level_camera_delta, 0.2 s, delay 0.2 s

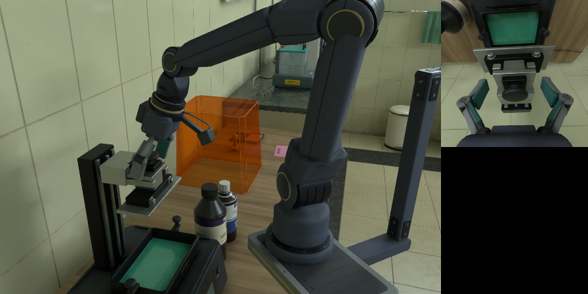R -148 346 716, -34 94 10, -29 -1 -96, 96. Camera 730, 0 39 92, 100 1 0

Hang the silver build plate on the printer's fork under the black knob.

R507491497500500500500
